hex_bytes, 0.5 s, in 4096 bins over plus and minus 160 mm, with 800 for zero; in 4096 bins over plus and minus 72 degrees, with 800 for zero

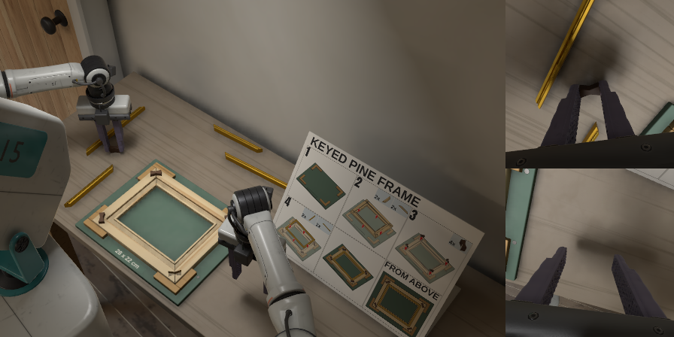R -11 1132 678, 0 100 0, 87 0 -48, 64. L -387 1199 1136, 0 100 0, 100 0 2, 27. Base. Camera 2071, -1 75 66, 100 1 0

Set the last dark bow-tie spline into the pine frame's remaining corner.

8008008008008008007F17448576298008007F2DE3800800800
